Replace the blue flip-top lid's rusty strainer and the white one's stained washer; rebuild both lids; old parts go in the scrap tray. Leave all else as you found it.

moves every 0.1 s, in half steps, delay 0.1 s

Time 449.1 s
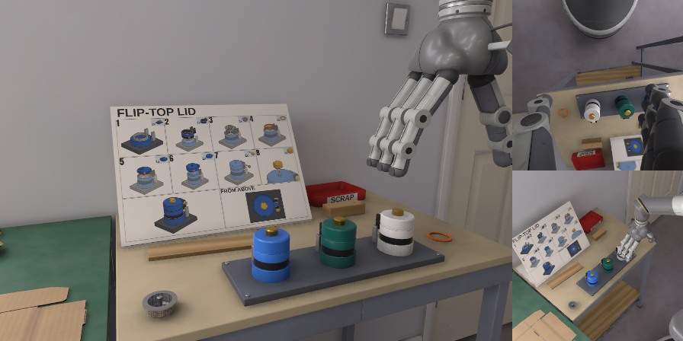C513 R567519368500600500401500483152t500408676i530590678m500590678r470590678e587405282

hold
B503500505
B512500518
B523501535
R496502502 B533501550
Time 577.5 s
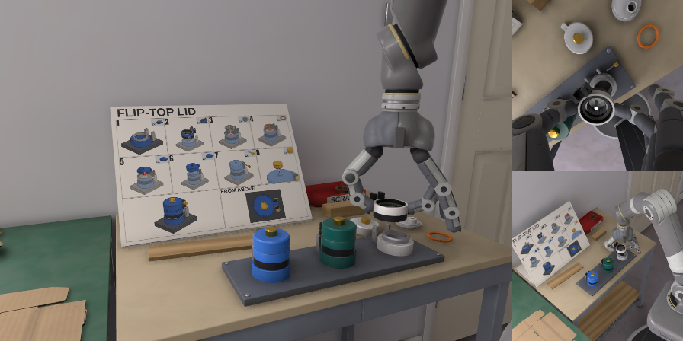C513 R557548396500600500594500467050t500460665i530594676m500534662r470595676e552412321

R403478463
R422494470
R445508480
R473520491
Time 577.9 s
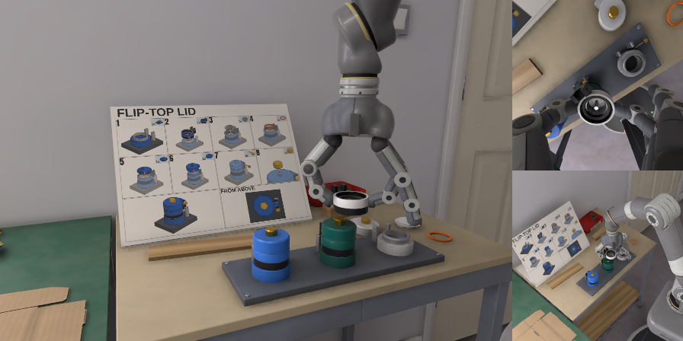C513 R539544389500600500595500468050t500460665i530594676m500533662r470595676e547410315

R492528497t500519493m500475489r500499500
R500522500t500507498m500490497r500499500
R500510500t500499501m500500502r500501500
Rt500499502m500501504r500501500
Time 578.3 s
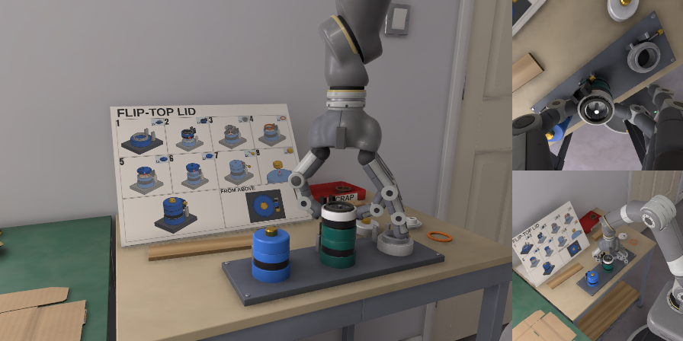C513 R536549388500600500595500468051t500460665i530594676m500534662r470594676e545412317

Rt500497506m500502506
Rt500496507m500502507
Rt500497505i500514493m500505508r500514492
Rt500499500i500517491m500504504r500517491
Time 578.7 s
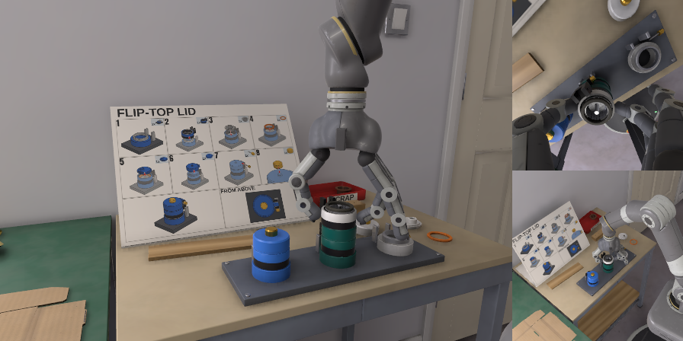C513 R536549388500600500595500468060t500455671i530595676m500538669r470596676e546412317

Ri500520488m500503501r500520488
R500498500i500518488r500516489
R500496500i500513490r500511491
R502488499i500508493m500501500r500507494
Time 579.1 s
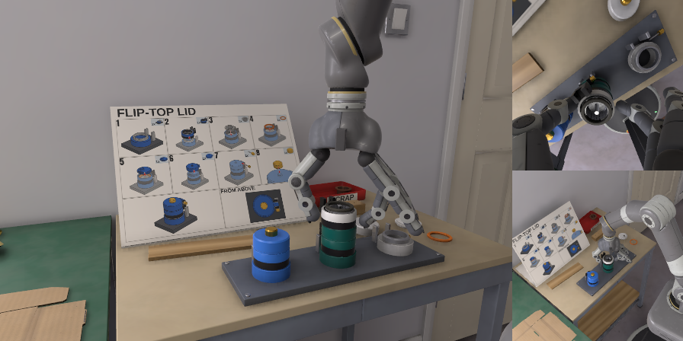C513 R536549388500600500595500468064t500454671i530619662m500542672r470619662e546412317

R502482499r500504496
R500476500i500502498
R500474500t500503497i500502499m500496494
R500478500498500496500t500506492m500495493r500501499
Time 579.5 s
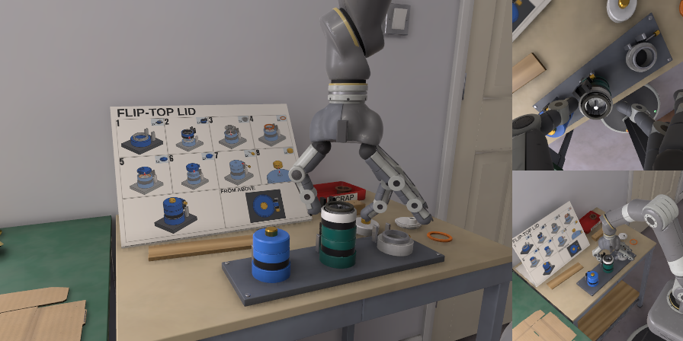C513 R536544388500600500595500468063t500455670i530624657m500542672r470624658e547410314

R500484500497502495500t500505492m500496493
Rt500503494m500496493
Rt500501497m500496495
R500500500t500501498
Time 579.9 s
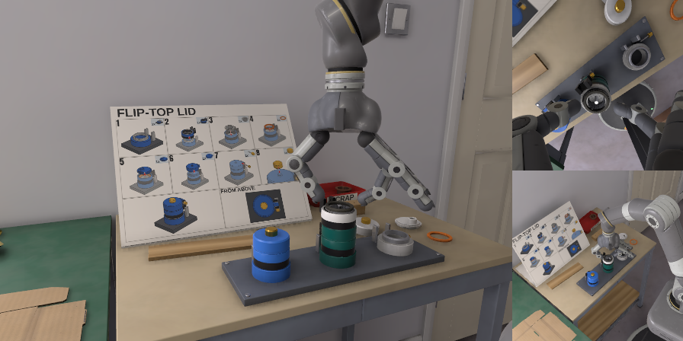C513 R537542388502600499594498467050t500462662i530625657m500535662r470624657e547410314

Rt500501497
Rt500502497
Rt500501502m500497499
R499506503t500500502m500499500
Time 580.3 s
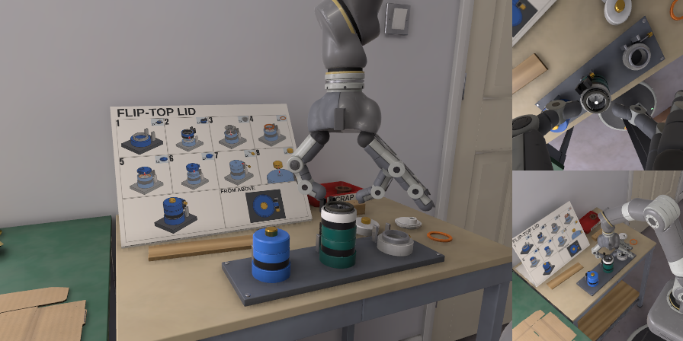C513 R536542388502600499594498467046t500463658i530625657m500533660r470624657e547410314

R499512503t500501501i500499501m500497499
R498514501t500502498i500499500m500501500
R500510500
Ri500501499
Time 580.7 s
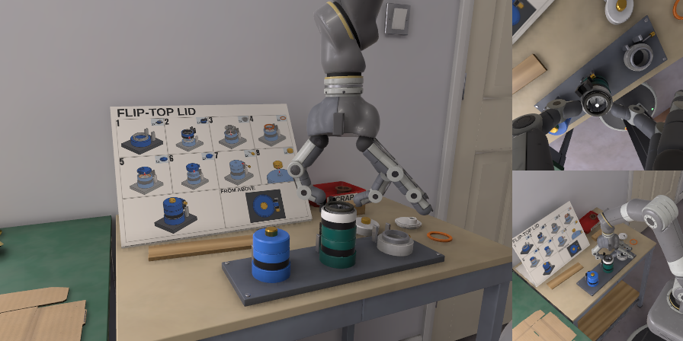C513 R536544389502600499594498467044t500464659i530623659m500532660r470624657e546411315

R500502500i500503497
Rt500506500m500496500
Rt500507500m500495500
hold
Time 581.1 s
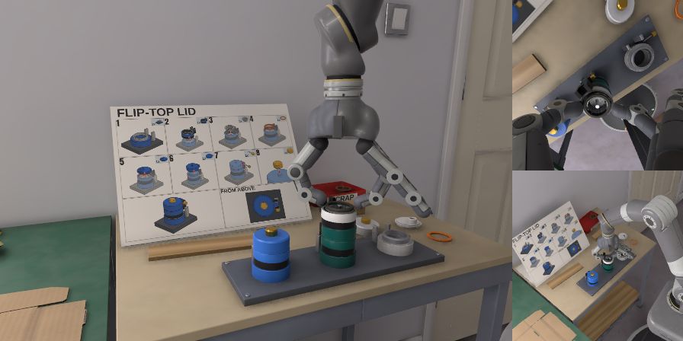C513 R536544389502600499594498467040t500467658i530621661m500531660r470624657e546411315

Rt500499500m500499500
Rt500501499i500503497m500495498r500499501
Rt500503498i500499500m500492497r500494505
Rt500506497i500496503m500490496r500493506
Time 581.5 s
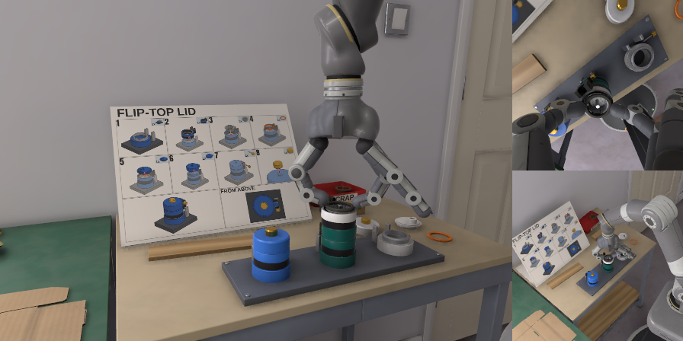C513 R536544389502600499594498467037t500469658i530619662m500529660r470624657e546411315

Ri500494504r500492506
Ri500496503m500490496r500492506
Ri500498502r500492506
Rr500492505
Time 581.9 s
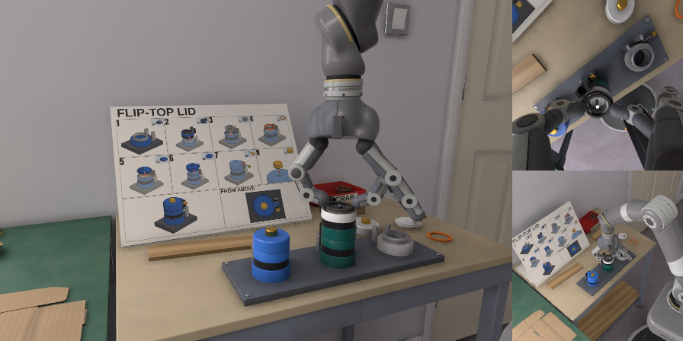C513 R536544389502600499594498467037t500469658i530608670m500529660r470614665e546411315

R500498500i500500499r500492505
R500494500i500499500r500492505
R501488502500498500500i500496502r500492505
R503478510501494497500i500492504r500492504
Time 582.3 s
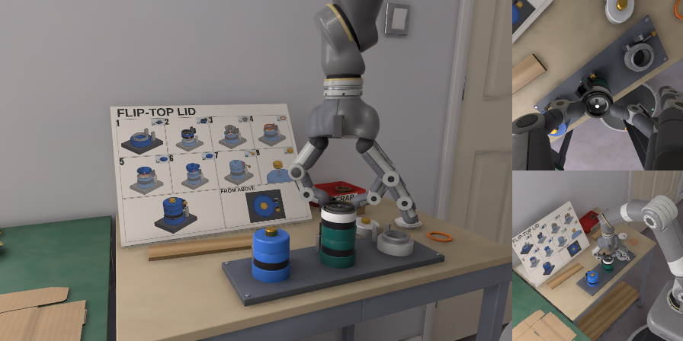C513 R536544389502600499594498467037t500469658i530608670m500529660r470605671e546410315

R506468526504490496500i500492504r500493504
R513468556509484496500i500493504r500494503
R520474584511478495500i500494503
R524486602510476493500
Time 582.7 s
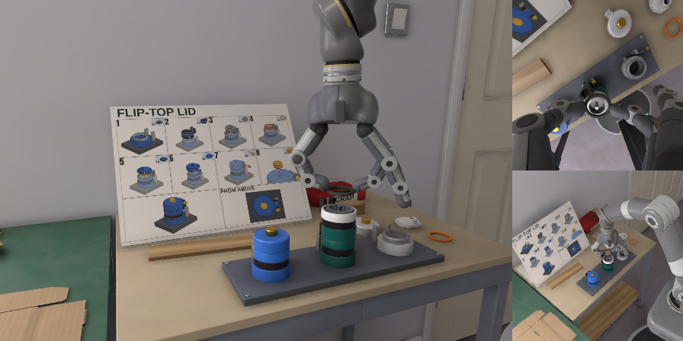C513 R538537398505600504597496476037t500469658i530599674m500529660r470596676e546411317

R526498606511478495500
R526504606512480496500
R527508607512480496500
R526514606512480496500
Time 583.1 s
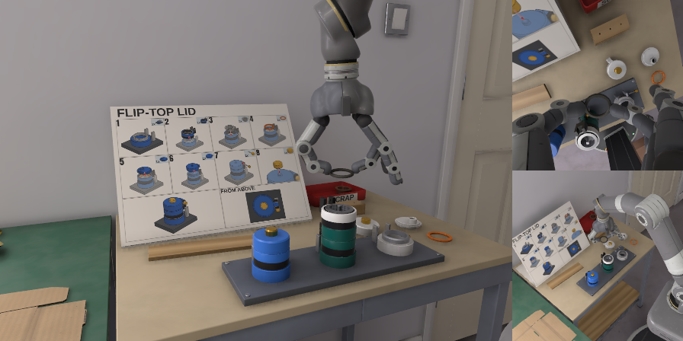C513 R544537421508599512600493493037t500469658i530596676m500529660r470595676e544419330

R526518606512480496500
R526520606513480498500
R526522606513480498500
R525526604513480498500e530550563
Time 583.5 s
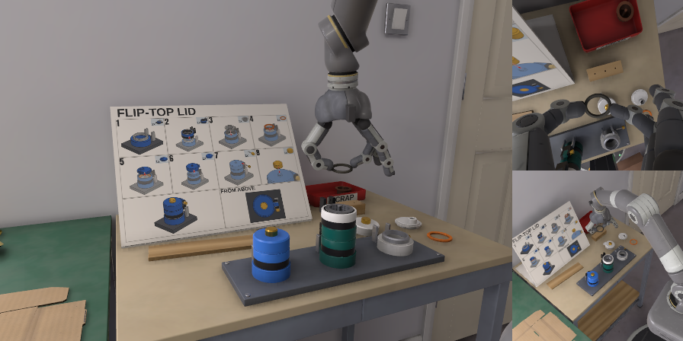C513 R550541445508598520599490508037t500469658i530596676m500529660r470595676e546430344

R525530604513480500500e534554563
R527536603514480502500
R524542597514480502500
R523550591513478500500
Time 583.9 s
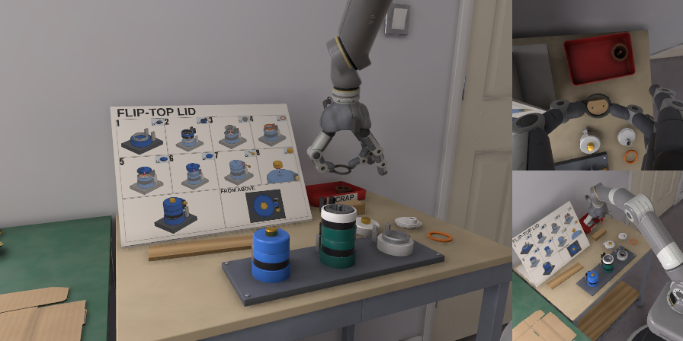C513 R556548467505596529597489522037t500469658i530596676m500529660r470595676e554444358

R520554580513480500500
R512548550512484501500
R505536524510490502500
R502518508
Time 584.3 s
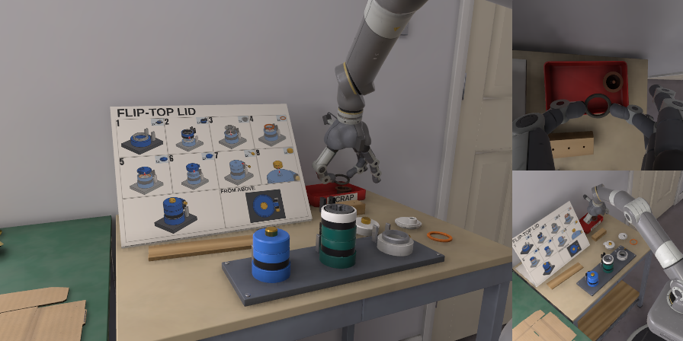C513 R559558482500593536593486534037t500469658i530596676m500529660r470595676e559455366

hold
hold
hold
hold
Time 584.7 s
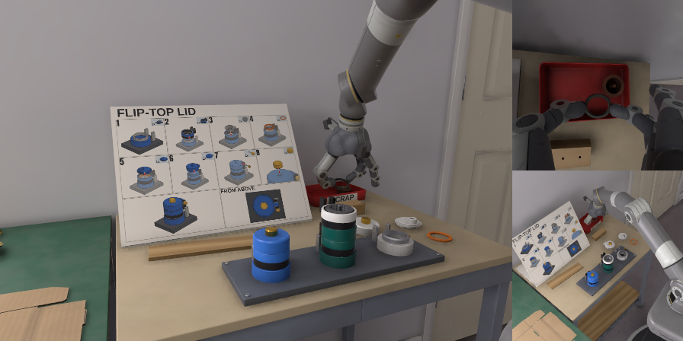C513 R559560482500592538593486535037t500469658i530596676m500529660r470595676e560455366

R500512500
R500522500
R500530500
R498530501
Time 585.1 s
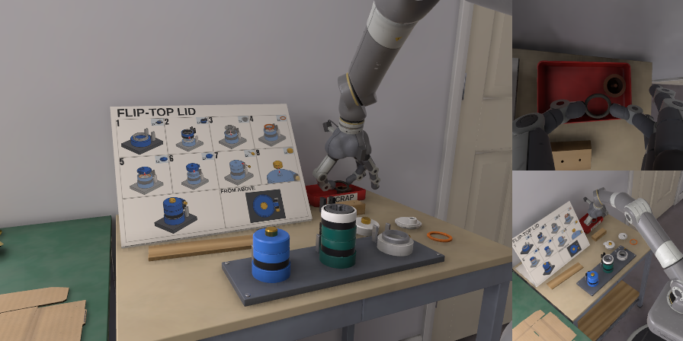C513 R559563483500592538593486535037t500469658i530596676m500529660r470595676e560457367

R499524498
R499516498t500505498i500499500m500492497
R500508500t500502499m500497499
R500504500t500499500i500501500m500501500
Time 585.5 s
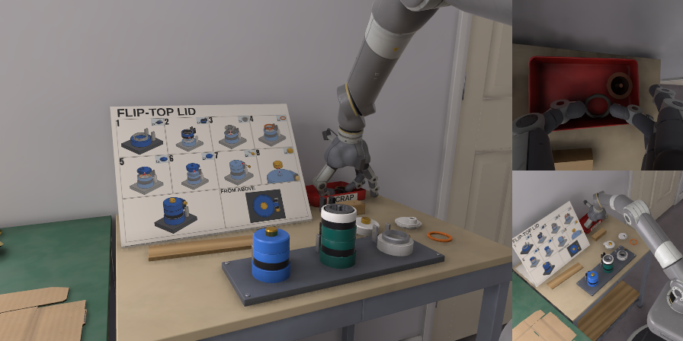C513 R559568482500592538593486535037t500469658i530595676m500529660r470595676e559459368

R500502500t500497500i500501500m500502500
Rt500496500m500504500
Rt500496500i500510494r500511494
R500500500500498500500i500517490r500517491
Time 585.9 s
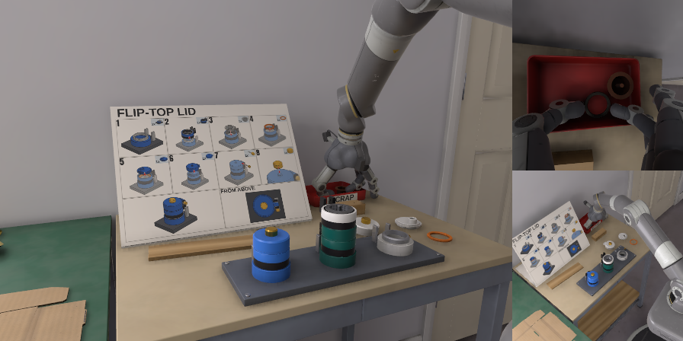C513 R559568482500592538593486535042t500466658i530596676m500532660r470595676e559459368

Ri500520488r500520488
Ri500515490r500516489
R500496500i500512491r500512491
R500486500i500508493r500509493
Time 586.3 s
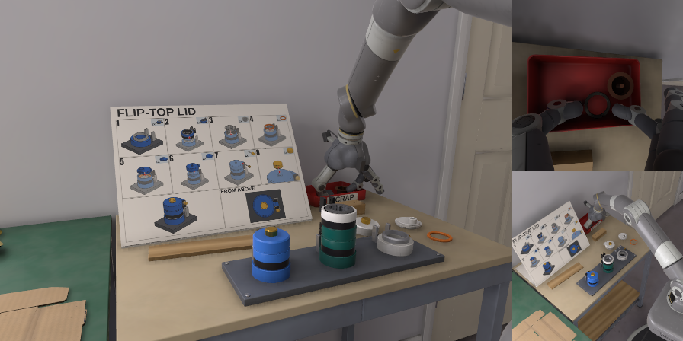C513 R559568482499592538592486535045t500465658i530617663m500533660r470617663e560459368

R501472497500502500500
R506458486496508500500r500502498
R516452470491516500500t500498501i500502498
R531460446487522500500t500501500i500500501m500497499r500501499
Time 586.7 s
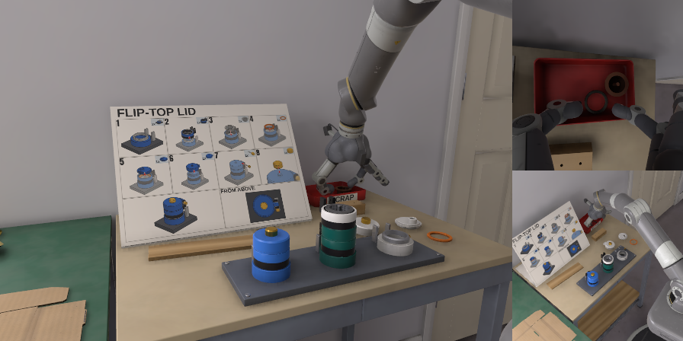C513 R560561480501593536594487532045t500465658i530624658m500533660r470622659e558453365

R546474426485526501500t500501500i500501500m500499500r500503497
R552486416485528501500i500499501m500497499r500502498
R552496411485526501500t500503498i500495505m500494498r500499501
R552504411485524501500t500500499i500501499m500501501r500505496
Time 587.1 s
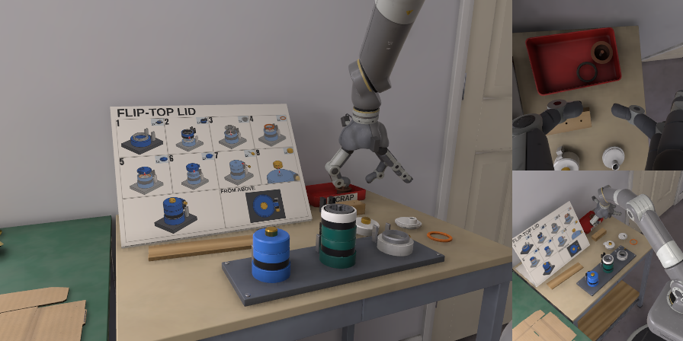C513 R570556464506596526599490514043t500465658i530623659m500531659r470621660e558442358

R553508413486524503500m500503501r500505496
R554512412486524503500t500499501i500504496
R553516413486524503500
R553520413486524503500
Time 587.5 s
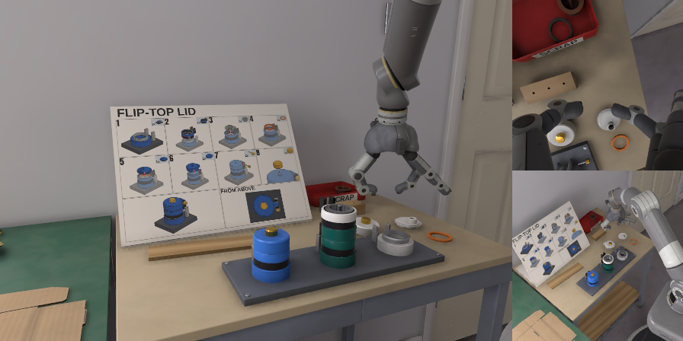C513 R582558444508598516600493496044t500465658i530624657m500532660r470625657e560434353

R551522414485526505500e525480487
R552526416486526507500
R550528421486526507500
R534530443487522506500
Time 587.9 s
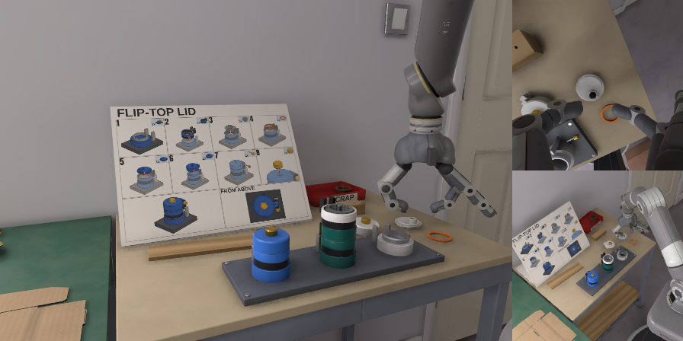C513 R593563425505600505597496477044t500465658i530625657m500533660r470625656e566431350

R520524468491518504500
R509514487
hold
R500500500
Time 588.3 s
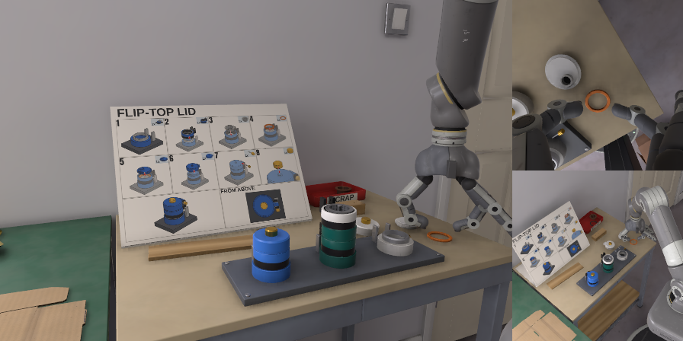C513 R597567419502600499594498467044t500465658i530625656m500533660r470625656e567432352

hold
R500502500
R502510499
R501520497
R500520500
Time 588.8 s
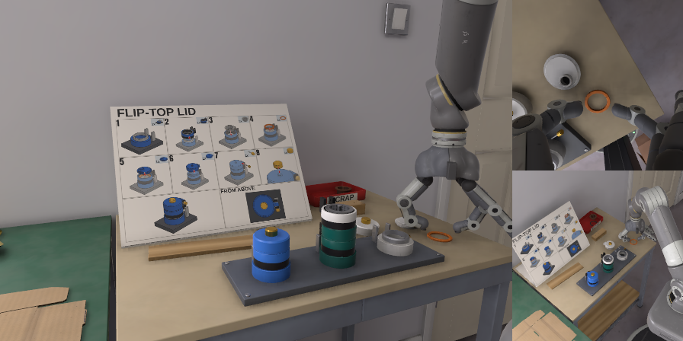C513 R597569419503600499595497468044t500465658i530625656m500533660r470625656e567433353

R500512500
hold
hold
Rt500502500m500496500
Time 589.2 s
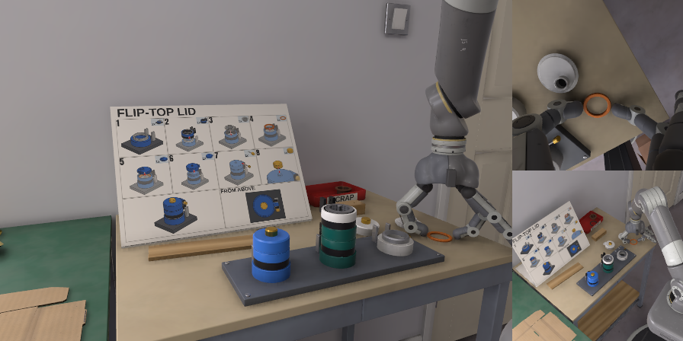C513 R597571419502600499595497468044t500465658i530625656m500533660r470625656e567434353

Rt500503500m500495500
Rt500505500
Rt500506500m500495500
Rt500502500m500499500
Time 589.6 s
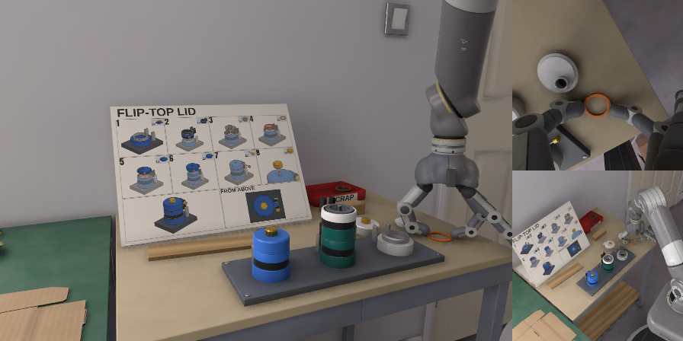C513 R597571419503600499595497468037t500468658i530625656m500529660r470625656e567434353

Rt500501499i500498502m500496498r500498502
Rt500503498i500494505m500492497r500493506
Rt500505497i500493506m500489495
Ri500492506m500490496r500493506
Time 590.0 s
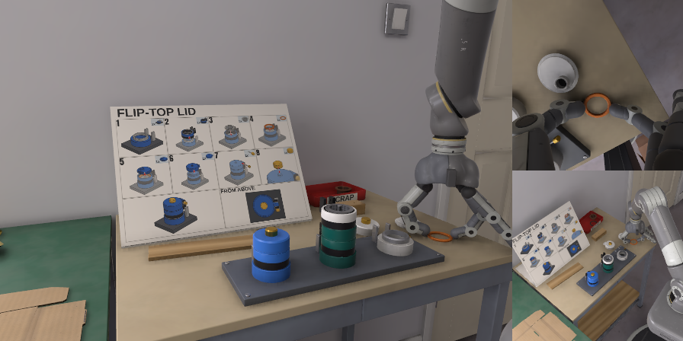C513 R597571419503600499595497468037t500468658i530620661m500528660r470620661e567434353

Rt500507497i500492506m500489496r500492506
Ri500492506r500492506
Ri500492505r500492506
Ri500492505r500492505
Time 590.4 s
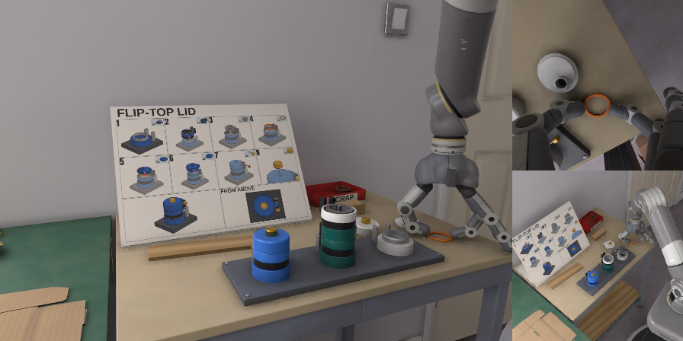C513 R597571419503600499595497468037t500468658i530611667m500528660r470613667e567434353

Ri500492505
R500496500i500492505r500495503
R498490501i500492505r500492505
R497474499i500492504r500492505
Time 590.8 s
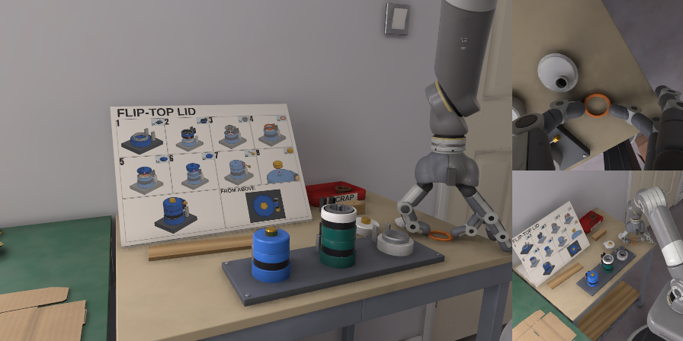C513 R597570419503600499595497468037t500468658i530601673m500528660r470607670e567433353

R496458496
R476440488
R453430477
R429434466
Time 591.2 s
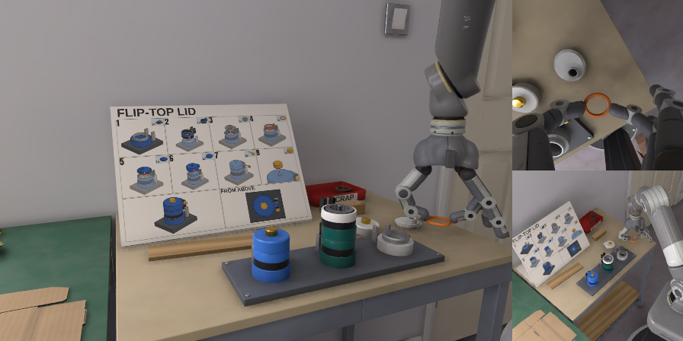C513 R591558416502600500595498468037t500468658i530596676m500528660r470602674e564425345

R417444459
R410454455
R410460454
R407466453
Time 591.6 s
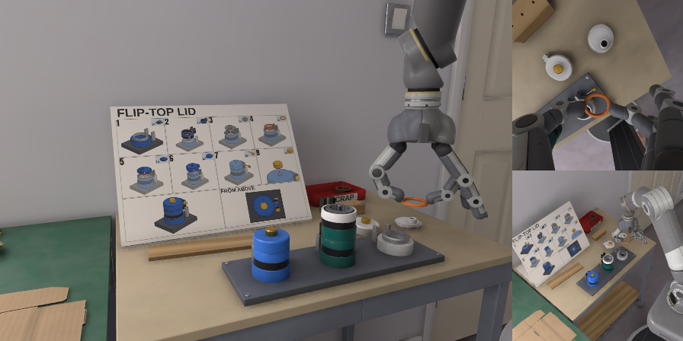C513 R572547406503600500594498467037t500468658i530596676m500528660r470602674e556416331

R405470454
R404474452
R404478452
R407484453e489486461
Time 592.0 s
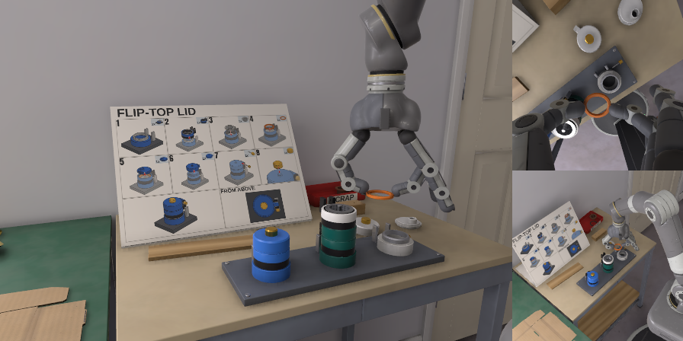C513 R551541396503600500595497467037t500468658i530596676m500528660r470602674e551410318

R414492458
R440502470
R464508482
R485508492
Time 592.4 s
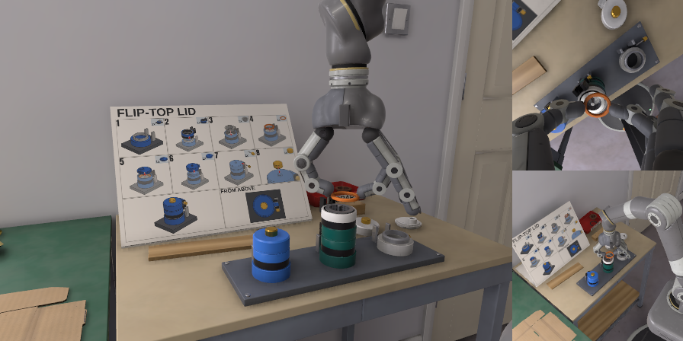C513 R537541389503600500594497467037t500468658i530596676m500528660r470602674e549409314

hold
R500500500
hold
R500502500
R498510501
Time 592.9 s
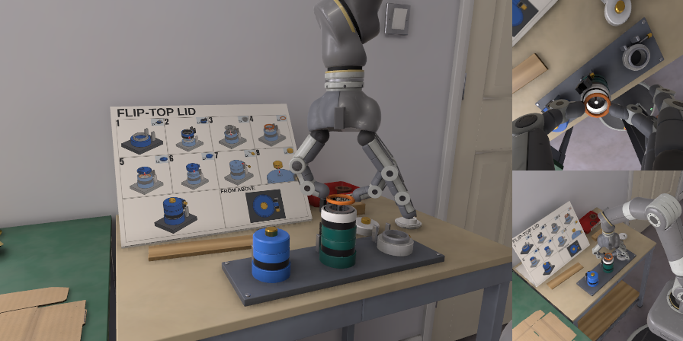C513 R536541388502600499595497467037t500468658i530596676m500528660r470602674e549409314

R497516504
R497514504
R500506500t500505498i500499500m500492497r500499500
Rt500502499m500497499
